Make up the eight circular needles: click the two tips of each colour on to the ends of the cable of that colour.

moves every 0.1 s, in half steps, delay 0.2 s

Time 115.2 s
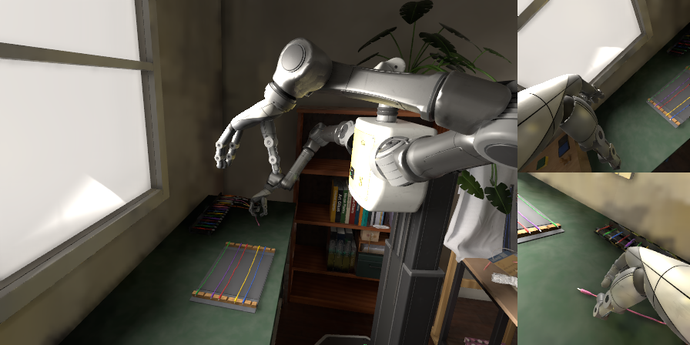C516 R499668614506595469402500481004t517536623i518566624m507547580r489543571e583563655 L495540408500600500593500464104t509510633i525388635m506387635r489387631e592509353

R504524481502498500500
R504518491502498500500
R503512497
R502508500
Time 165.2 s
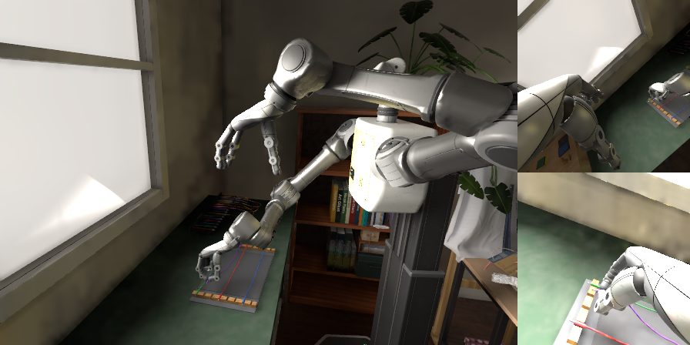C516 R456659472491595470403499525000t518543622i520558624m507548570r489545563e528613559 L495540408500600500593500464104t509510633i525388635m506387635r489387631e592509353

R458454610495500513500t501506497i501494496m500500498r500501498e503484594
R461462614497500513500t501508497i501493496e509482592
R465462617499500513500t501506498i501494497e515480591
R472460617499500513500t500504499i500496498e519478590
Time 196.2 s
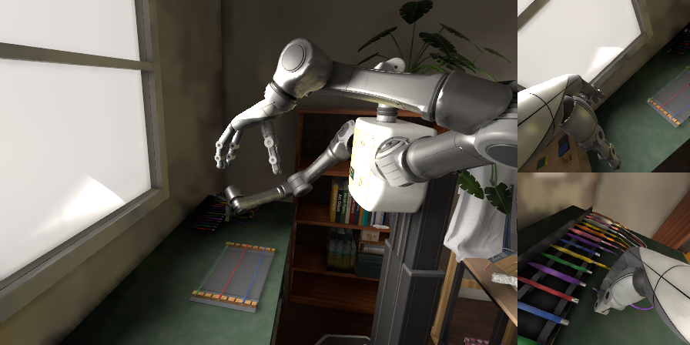C516 R458671610475597505522501598000t518543623i519558624m507549568r489547560e551618605 L495540408500600500593500464104t509510633i525388635m506387635r489387631e592509353

R502498501t500506498r500499501
R500498502t500506498i500497499r500500501
R497498503t500506498
R493498504t500505497r500500501
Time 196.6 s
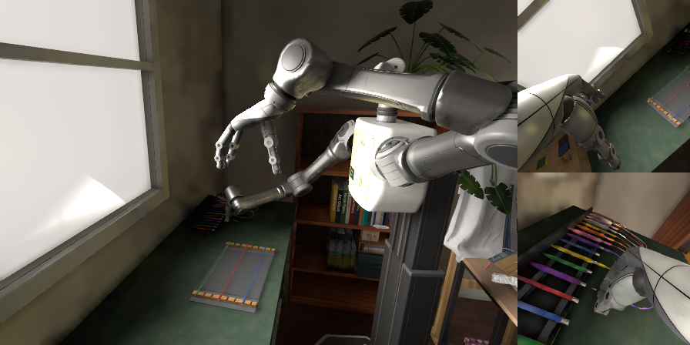C516 R458671610474597505522500598000t518543623i520558624m507548570r489546562e551618605 L495540408500600500593500464104t509510633i525388635m506387635r489387631e592509353

R493498504t500505497i501496498
R494498501t500505498
Rt500505498
Rt500505498
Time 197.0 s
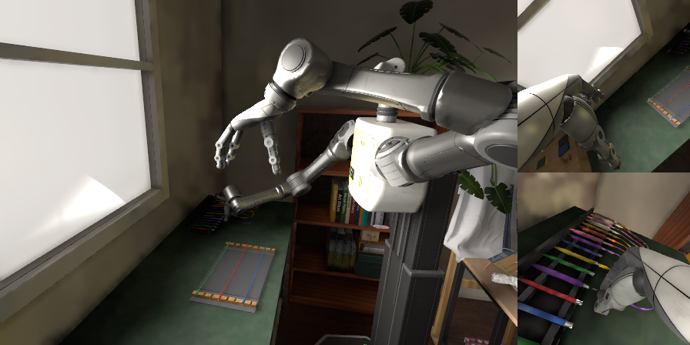C516 R456671610475597505522500598000t518543622i520558624m507548570r489546563e549617605 L495540408500600500593500464104t509510633i525388635m506387635r489387631e592509353

Rt499505498
Rt499505498
Rt499505498
Rt499505498
Rt499505498
R501498504t499505498
Rt499505498
R502498501t499505498
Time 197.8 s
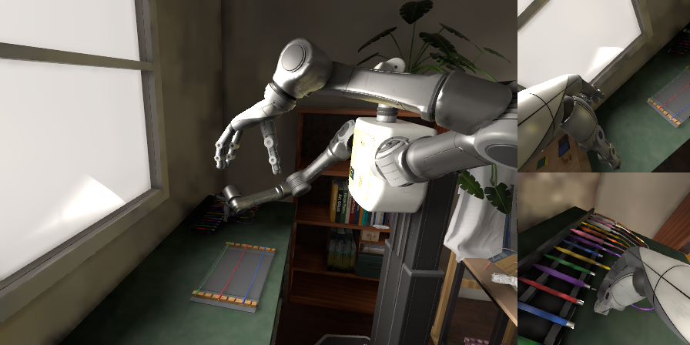C516 R456671610474597505522500598000t518543623i520558624m507548570r489546563e549617605 L495540408500600500593500464104t509510633i525388635m506387635r489387631e592509353

Rt499505498
Rt499505498
Rt499505498
R498500500t499505498
R496500501t499506498
R494498501t499506498
R496498501t499505497
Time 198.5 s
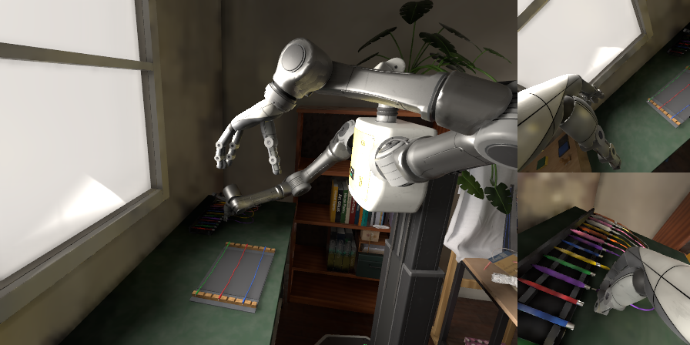C516 R456671611474597505522500598000t518543623i520558624m507548570r489546563e549617605 L495540408500600500593500464104t509510633i525388635m506387635r489387631e592509353

Rt499505497
Rt500506497i501495498
Rt500508497m500501499r500500499
Rt500507497
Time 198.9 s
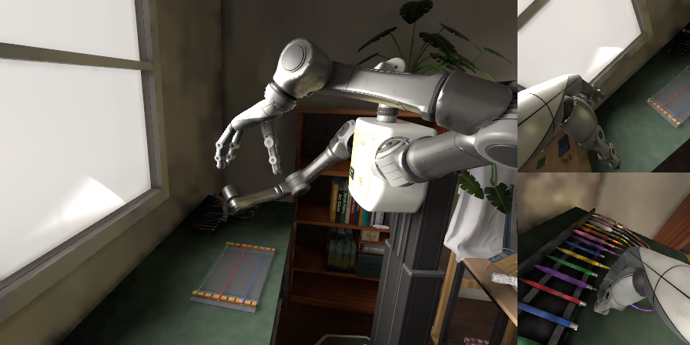C516 R455671611474597505522500598000t518543622i520559624m507548570r489546563e548617604 L495540408500600500593500464104t509510633i525388635m506387635r489387631e592509353

Rt500508497i501494497r500501498
R504498501t500509496i501493496m500500499
R508498500t500510496i501492496
R511500502t500509496i501493496
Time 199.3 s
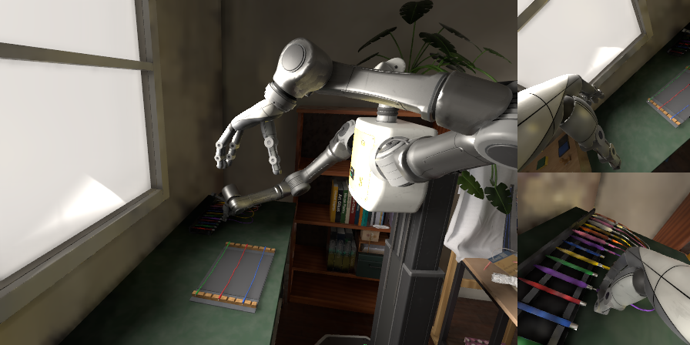C516 R455671611474597505522500598000t518543622i520559624m507549569r489546561e548617604 L495540408500600500593500464104t509510633i525388635m506387635r489387631e592509353

R508500500t499506497i500496498
Rt499505498m500500501r500500501
Rt499505498r500499501
R502498501t500505498m500500502
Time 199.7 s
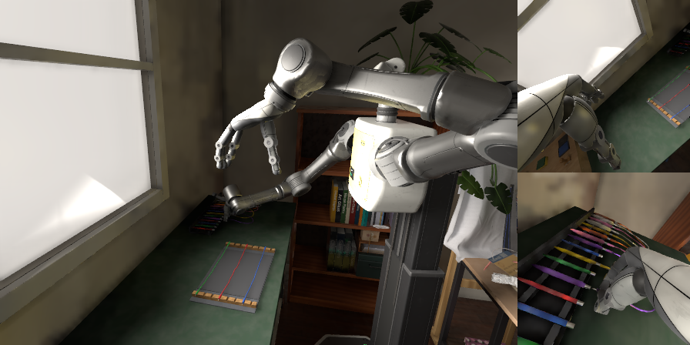C516 R456671611474597505522500598000t518543623i520559624m507549568r489547561e549617605 L495540408500600500593500464104t509510633i525388635m506387635r489387631e592509353

Rt500505498r500499501
R500498502t500505498
R496498501t500505498
R494496501t499505498
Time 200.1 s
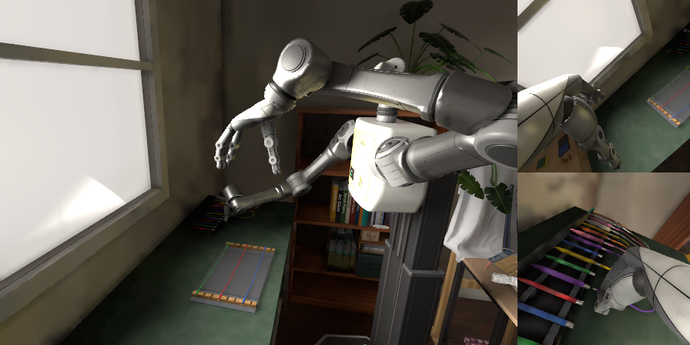C516 R456671611474597505522500598000t518543623i519559624m507548570r489545562e549617605 L495540408500600500593500464104t509510633i525388635m506387635r489387631e592509353

R492498502t499505498
Rt499505498
Rt499505498
R500498502t499506497
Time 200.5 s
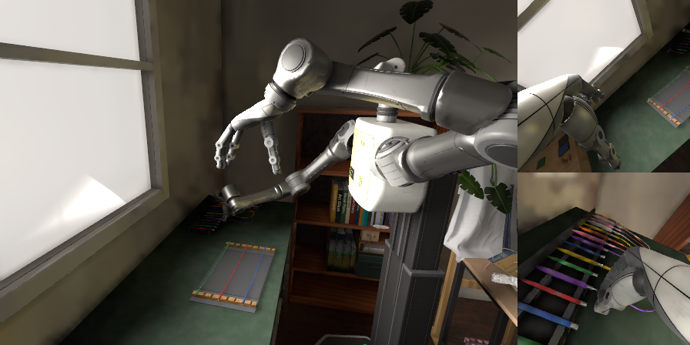C516 R455671611475597505522500598000t518543623i519559624m507548570r489545562e548617604 L495540408500600500593500464104t509510633i525388635m506387635r489387631e592509353

Rt499505498
Rt499506497
Rt499508496i501493497
R499498502t500513494i502488494
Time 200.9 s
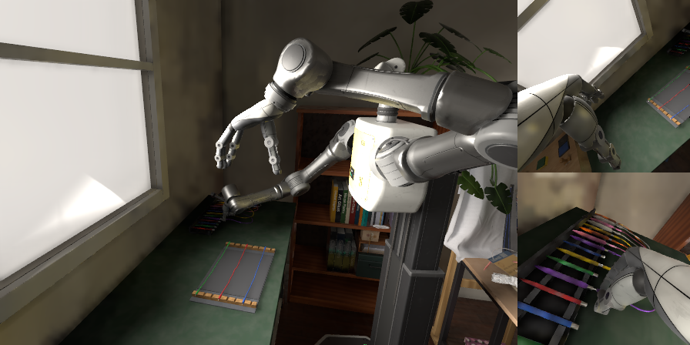C516 R455671611474597505522500598000t518543623i519559624m507548570r489545562e548617604 L495540408500600500593500464104t509510633i525388635m506387635r489387631e592509353

Rt501520490i504483490
R496498501t502524488i505479487m500500499r500501499
R492498502t502527485i505477484
R491498504t503529483i506474482m500500498
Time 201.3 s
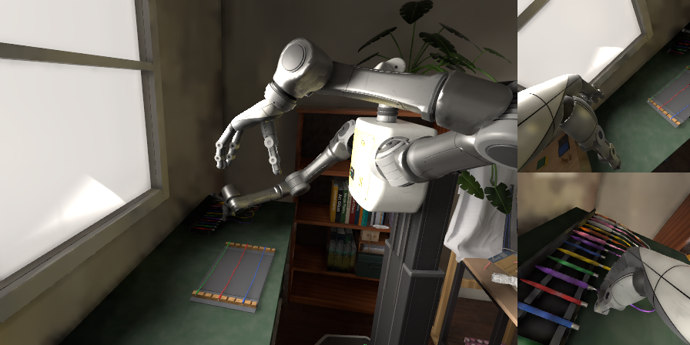C516 R454671611475597505522500598000t518543623i519558624m507548570r489545562e547617604 L495540408500600500593500464104t509510633i525388635m506387635r489387631e592509353

R489498505t503531481i506473479r500500499
R486498503t503531481
R486500503t503531481
R486500503t503531481
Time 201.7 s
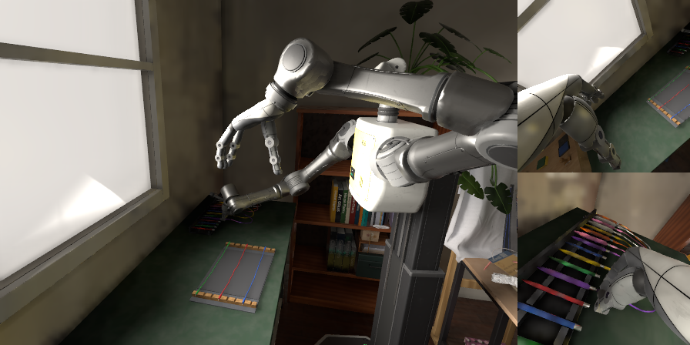C516 R453671611475597505522500598000t518544623i519558624m507548568r489546561e546616603 L495540408500600500593500464104t509510633i525388635m506387635r489387631e592509353

R484498504t503531481
Rt504530482
Rt504530482
Rt504530482
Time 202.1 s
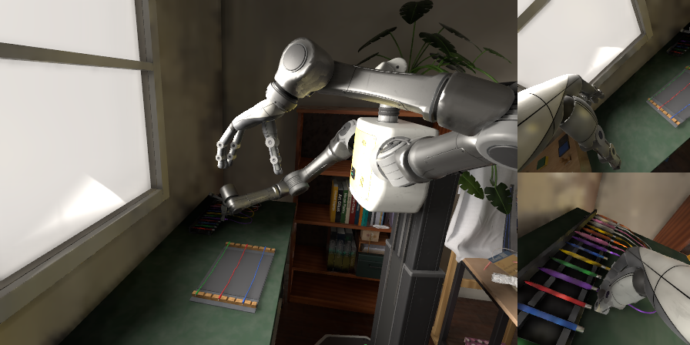C516 R453671611475597506522500597000t518544623i520558624m507548568r489546561e545616602 L496540408500600500593500464104t509510633i525388635m506387635r489387631e592510353

Rt504530482
R490496502t504530482i506473479
R500496500t504530482e499496506
R508498498t502521490i504481488
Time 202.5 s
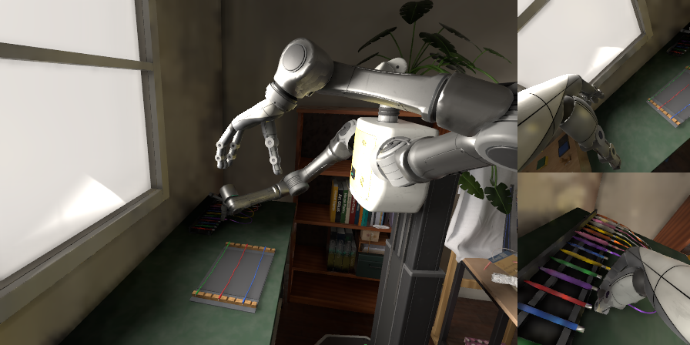C516 R453671611475597505522500598000t519544623i520558624m507548568r489546561e545616602 L495540408500600500593500464104t509510633i525388635m506387635r489387631e591510353

R508500500t501505498i501495498
Rt500499500i500501500
hold
Rt500499500i500501500
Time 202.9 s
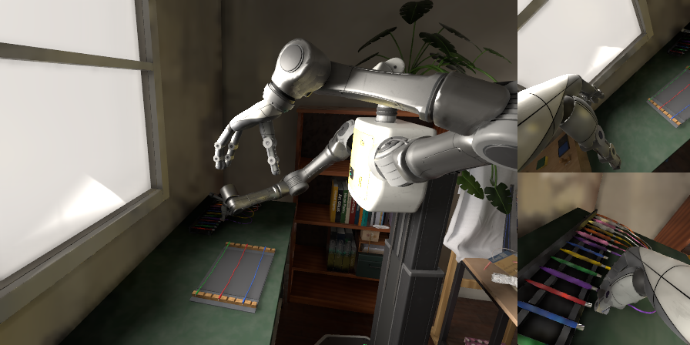C516 R453671611474597505522500598000t518544623i520558624m507548568r489546561e546616604 L495540408500600500593500464104t509510633i525388635m506387635r489387631e592509353

Rt500498500i500502500
Rt499496500i499504500m500500501r500500501
Rt499493500i499506500m500499506r500498505
Rt499495499i499504500r500497507
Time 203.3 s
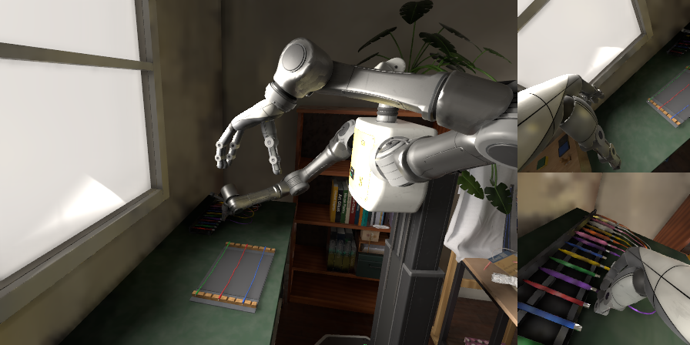C516 R453671611474597505522500598000t518542623i520560624m507548568r489546561e546616604 L495540408500600500593500464104t509510633i525388635m506387635r489387631e592509353

Rm500500507r500498507
Rr500499505
Rm500501504r500500504
R502496501
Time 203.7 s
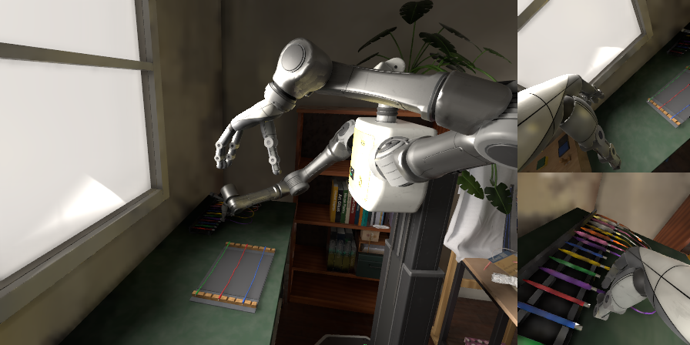C516 R453671611474597505522500598004t517536622i518565624m507547575r489543568e546616604 L495540408500600500593500464104t509510633i525388635m506387635r489387631e592509353

R502486500m500500502
R504478499m500500502
R507476494
R513476478500498500500m500500502
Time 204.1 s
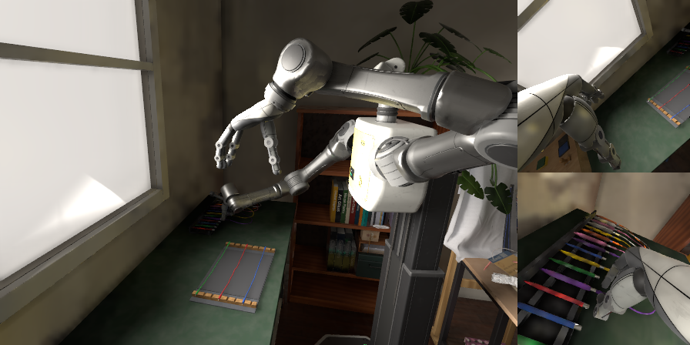C516 R453669611474597505522500598004t517536622i518565624m507548578r489543571e547616604 L495540408500600500593500464104t509510633i525388635m506387635r489387631e592509353

R525474449500490500500m500499501
R534472418500478500500e520514499
R540476396500468500500e523516501
R539482386500460502500e522516497
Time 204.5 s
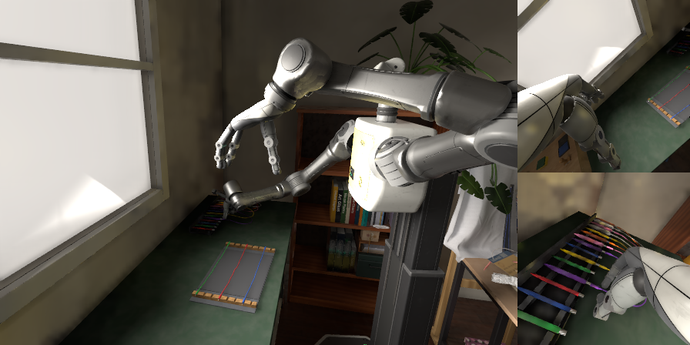C516 R457664602474596504516500599004t517536622i518565624m507547580r489543571e549617605 L495540408500600500593500464104t509510633i525388635m506387635r489387631e592509353

R539488382500456502500e519516492
R536490379498456500500e511514487
R536494379498456500500e504512483
R534496379499456502500e499510480
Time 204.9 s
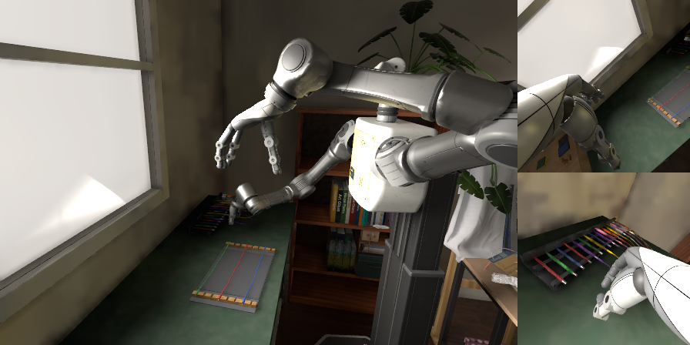C516 R466660574473596495483500598004t517536622i518565624m507547580r489543571e554621603 L495540408500600500593500464104t509510633i525388635m506387635r489387631e592509353

R531498378498456500500e495510477
R531498378498454500500e490508474
R532498380498454500500e487506472
R531500378496456501500e484506467
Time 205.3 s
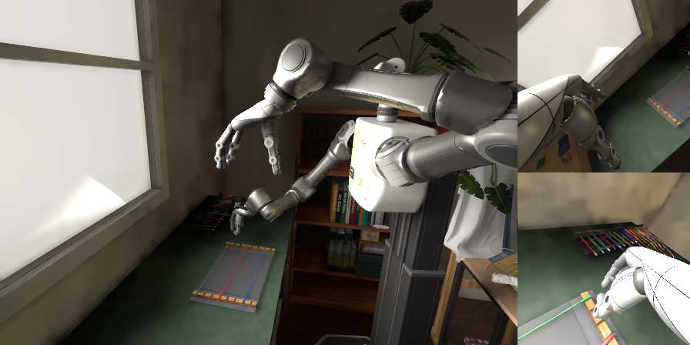C516 R472659550474596488456499590004t517536622i518565624m507547580r489543571e554623600 L495540408500600500593500464104t509510633i525388635m506387635r489387631e592509353

R529502378496456501500e481504463
R529502378497456503500e479502462
R529502378497454503500e476500458
R529506376498454500500e473500455
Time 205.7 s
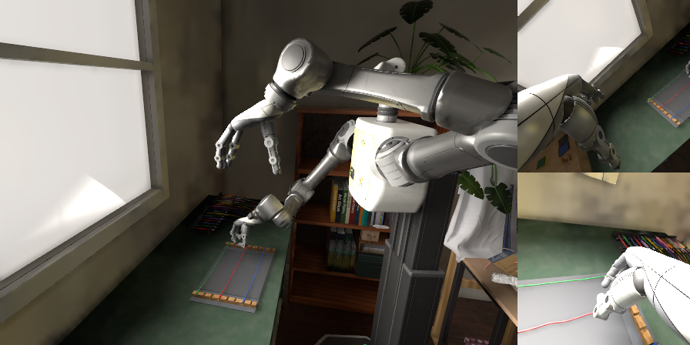C516 R479659523479596479429500570004t517536622i518565624m507547580r489543571e551624593 L495540408500600500593500464104t509510633i525388635m506387635r489387631e592509353

R529508376498454500500e472498451
R527508379496456501500e472496449
R527510379496456499500e473494447
R529512385496460499500e476494442
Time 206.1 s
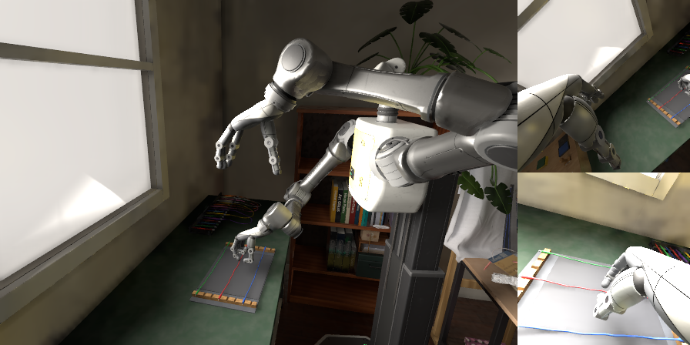C516 R485661496486595473410499543004t517536622i518565624m507547580r489543571e545624583 L495540408500600500593500464104t509510633i525388635m506387635r489387631e592510353

R526510400496476501500e485498436
R523510421e495502435
R516508447
R509506469
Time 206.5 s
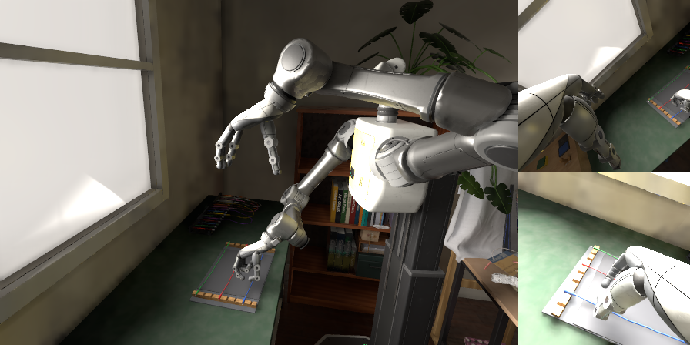C516 R491663472493595469402500522004t517536622i518565624m507547580r489543571e541624570 L495540408500600500593500464104t509510633i525388635m506387635r489387631e592510353

R506502488
hold
hold
hold
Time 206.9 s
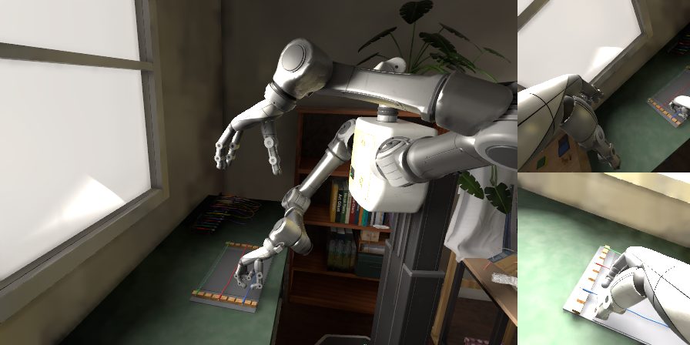C516 R492665465493595468402500522004t517536622i518565624m507547580r489543571e541624562 L495540408500600500593500464104t509510633i525388635m506387635r489387631e592509353

R490514484502500500500
R478528466504500499500
R482528467
R494522481502500500500
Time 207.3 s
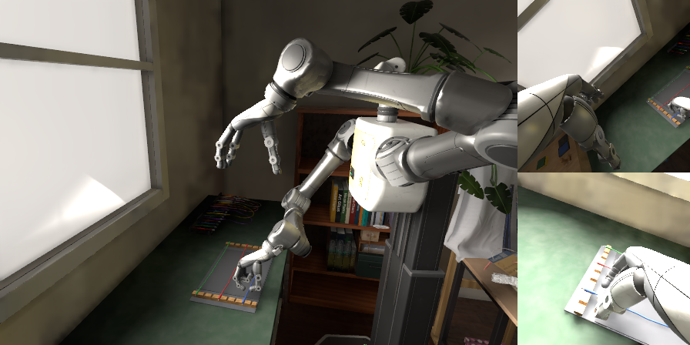C516 R491667463493595469402500522004t517536622i518565624m507547580r489543571e541624561 L495540408500600500593500464104t509510633i525388635m506387635r489387631e592509353

R501516494
R502512500500500502500
hold
Ri500501501
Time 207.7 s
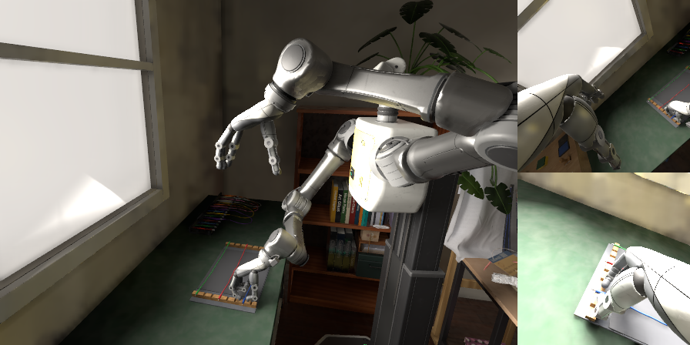C516 R489672459494595471402500522003t517536622i519565623m507547580r489543571e541624554 L495540408500600500593500464104t509510633i525388635m506387635r489387631e592509353

Rt500502501i500498501
Rt500504501i500496501
hold
Rt500504501i500496501
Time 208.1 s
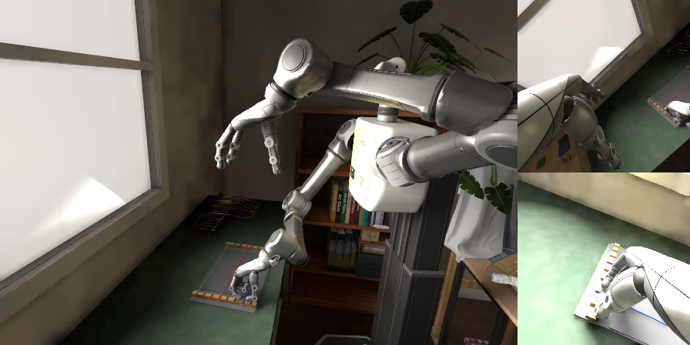C516 R489672459493595471402499522002t518537622i519564623m507547580r489543571e541624554 L495540408500600500593500464104t509510633i525388635m506387635r489387631e592509353

Rt501504500i501496500
Rt501504500i501496500
Rt500501500i500501500
Rt500503499i500497499m500500499r500500499
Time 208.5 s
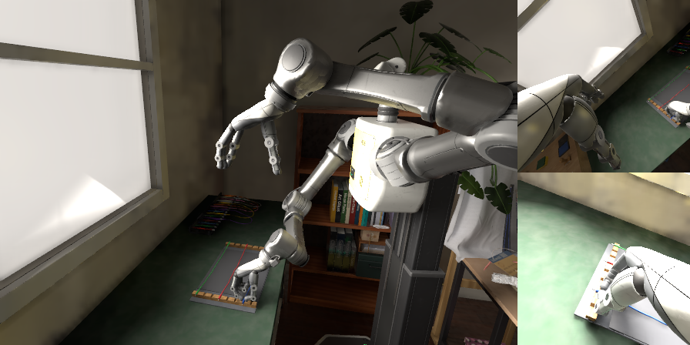C516 R489672459493595471402500522000t518542622i520558623m507547580r489543571e541624554 L495540408500600500593500464104t509510633i525388635m506387635r489387631e592509353

Rt501507498i501494497m500500497r500500497
Rt501509497i502491496m500500496
R501500504t501509497r500500497
R499490502t501509497i501492496m500500497r500500497e490494500
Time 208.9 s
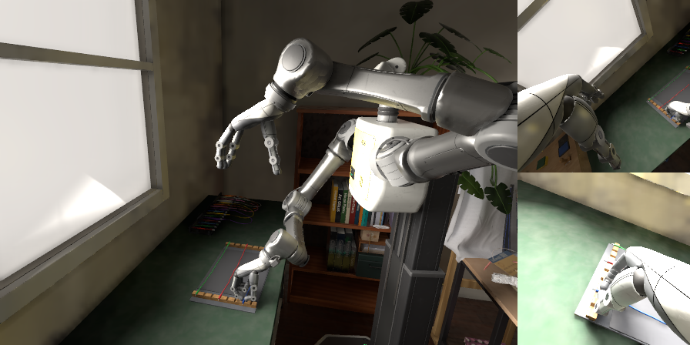C516 R489672459493595471402500522000t518542622i520558623m507547578r489543569e541624554 L495540408500600500593500464104t509510633i525388635m506387635r489387631e592509353

R495488503t501509497m500500497r500500497
R489494505t501508497m500500497r500500497
R491502504t500504498i500496498m500500499r500500499
R499508502t500500499i501500500m500500502r500500502
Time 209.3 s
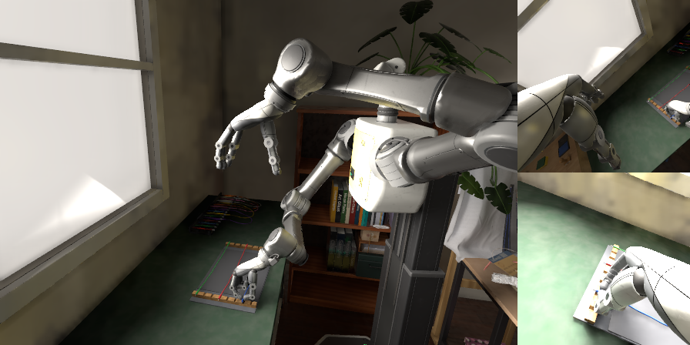C516 R488671459493595471402500522000t518542622i520558623m507547574r489543566e540623554 L495540408500600500593500464104t509510633i525388635m506387635r489387631e592510353

R502510501i501501500
Rt500499500
Ri500502501
R502504501i499501501m499500505r500500504
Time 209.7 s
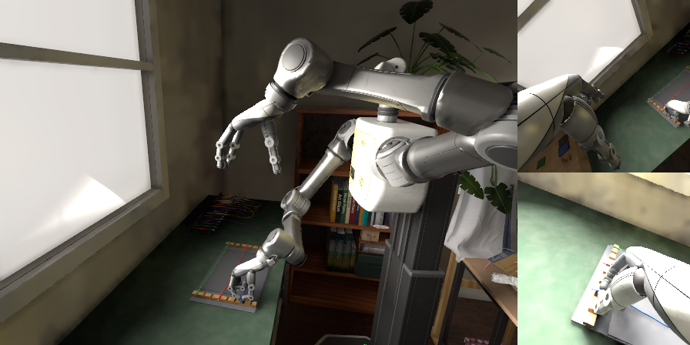C516 R487672460493595471402500522000t518542621i521558623m507547575r489543567e540623554 L495540408500600500593500464104t509510633i525388635m506387635r489387631e592510353

Rt500503499i499497499m500500503r500500503
Rm500501500r500501500
R503496503m500500497r500501497
R503486503m500500497
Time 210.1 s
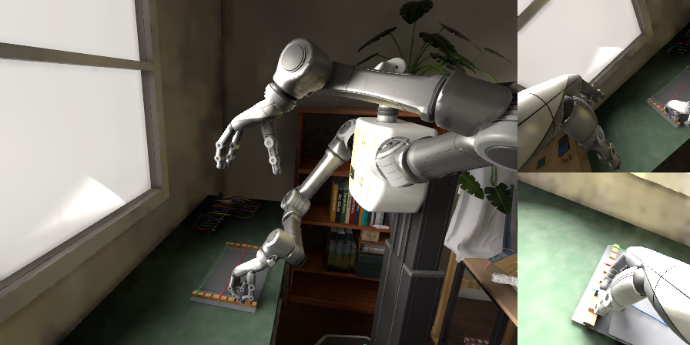C516 R487672460493595471402500522000t518541621i520558623m507547578r489543570e540623554 L495540408500600500593500464104t509510633i525388635m506387635r489387631e592510353

R502476501t500504499i500497499m500500498r500500498
R502470500t500505499i501496498m500500497r500501497
R502478501t500503499i501498499m500500497
Rt500503499m500500497r500501497
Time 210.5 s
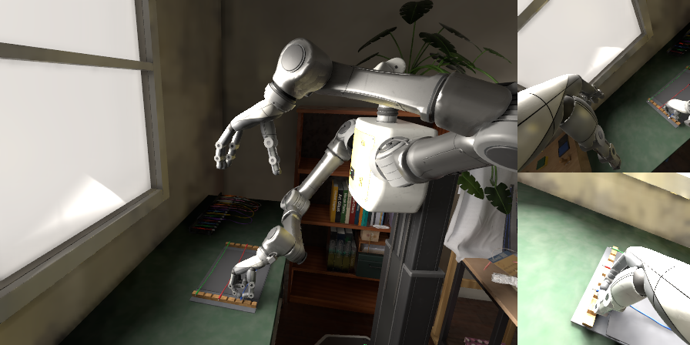C516 R487669460493595471402500522000t518542622i520557623m507547575r489544567e540623555 L495540408500600500593500464104t509510633i525388635m506387635r489387631e592510353

Rt500503499i500497499m500501498
Rt500503499m500501498
hold
R498492509e491492506
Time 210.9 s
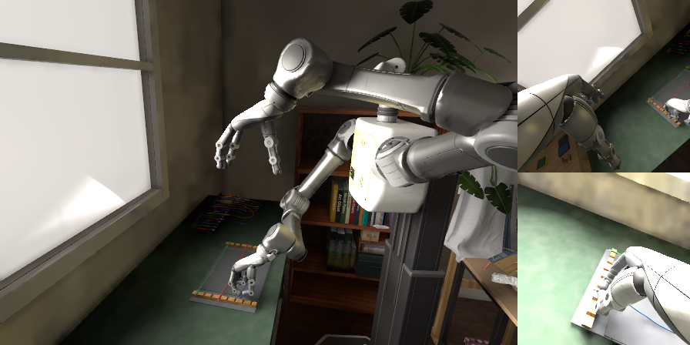C516 R487667460493595471402500522000t518542622i520557623m507548571r489545563e539623555 L495540408500600500593500464104t509510633i525388635m506387635r489387631e592510353

R493476524e484490520
R486460546t500504499e484490539
R480446566e484486557
R476436582499500502500t500505498i501496498r500500499e484482573
